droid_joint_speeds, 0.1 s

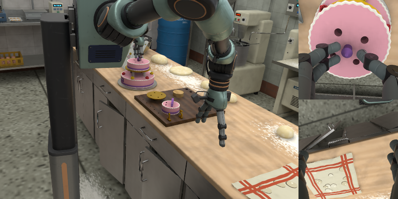R joints -28 119 130 -88 51 137, 360 -358 267, 0 0 -100, 0 100 0, 126, tips 0 -75 146, 12 74 147, -12 74 147. L joints 16 64 55 56 -86 66, 401 731 193, 1 9 -100, 13 -99 -8, 26, tips 0 22 146, 12 -20 147, -12 -20 146. Torso joints 928. Base. Camera -87 -1061 727, 28 87 -41, 96 -28 6

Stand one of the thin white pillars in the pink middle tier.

[-0.02, 0.05, 0.00, 0.02, -0.04, 0.00, 0.00, 0.000, 0.000, 0.000, 0.000, 0.000, 0.000, 0.000, 0.000, 0.000, 0.02, 0.04, 0.04, 0.02, -0.06, 0.02, 0.81, 0.000, 0.000, 0.000, 0.000, 0.000, 0.000, 0.000, 0.000, 0.000, 0.000, 0.000, 0.000, 0.00]
